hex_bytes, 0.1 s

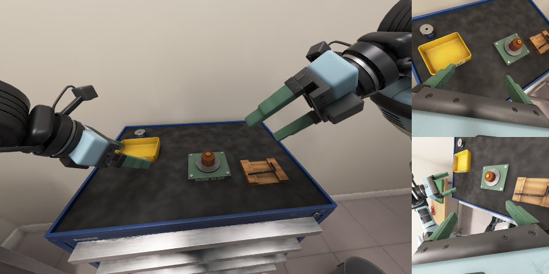R 120 138 221, -65 75 13, 71 55 43, 110. L -188 232 253, 36 77 53, 83 0 -56, 110. Base. Head -6 35. Camera 350, 0 58 82, 100 0 0

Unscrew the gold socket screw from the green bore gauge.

85C7C98AF7AF77F995000800800800800800800000800800800800800
